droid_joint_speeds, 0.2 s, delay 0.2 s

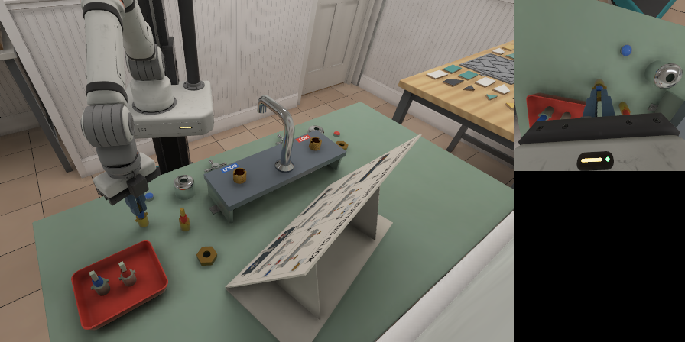R joints -3 34 91 0 55 -40, 642 28 895, 0 0 -100, -68 73 0, 7. Torso joints 421. Camera 1096 201 1414, -72 15 -68, 16 99 5

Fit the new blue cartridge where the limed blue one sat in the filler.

[-0.31, -0.18, -0.03, 0.00, 0.20, 0.57, 0.94, 0.000]
